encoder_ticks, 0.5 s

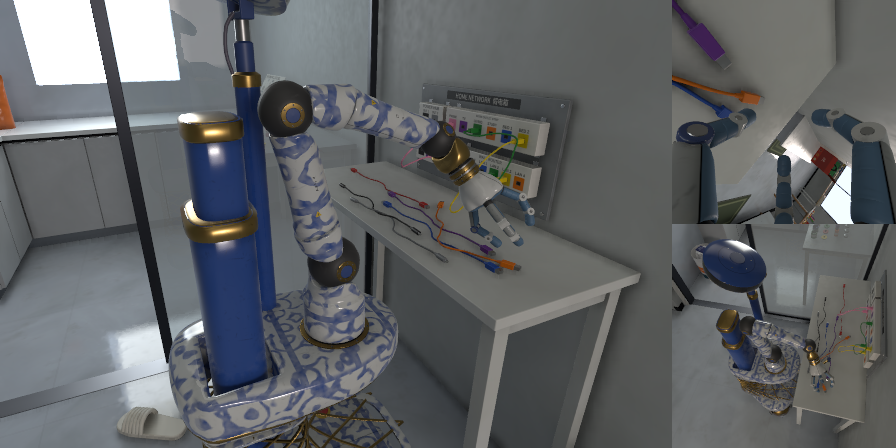R joints -7 -22 -11 132 -48 46 88, 397 -159 87, 46 -51 -73, 24 -72 65, 71, tips 0 -44 146, 37 22 146, -38 22 146. Torso joints 262. Base. Camera -255 -726 443, 37 84 -39, 91 -41 -1
1968,1792,1922,3551,1501,2573,3054,71,0,-44,146,37,22,146,-38,22,146,262,0,0,2048

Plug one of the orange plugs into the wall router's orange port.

2031,1793,1902,3612,1428,2476,3266,72,0,-44,146,38,22,146,-38,22,146,262,0,0,2048
